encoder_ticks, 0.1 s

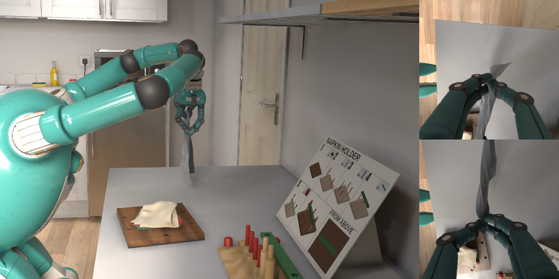R joints 136 46 -76 78 112 -93 66, 539 -3 241, 1 16 -99, 100 -1 1, 0, tips 0 -15 144, 12 -2 145, -12 -2 146. L joints 145 58 -89 81 -68 107 53, 541 168 271, 0 17 -99, 100 1 0, 0, tips 0 7 145, 12 -3 147, -12 -3 147. Torso joints 358. Base. Camera 305 -1546 559, 19 96 -22, 98 -18 3
3592,2567,1186,2936,3327,991,2795,0,0,-15,144,12,-2,145,-12,-2,146,3693,2712,1033,2971,1272,3262,2653,0,0,7,145,12,-3,147,-12,-3,147,358,0,0,2048

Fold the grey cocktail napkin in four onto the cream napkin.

3592,2597,1199,3022,3335,1000,2853,0,0,-3,139,12,-9,141,-12,-11,141,3702,2747,1045,3053,1293,3261,2707,0,0,-11,137,12,11,140,-12,13,140,358,0,0,2048
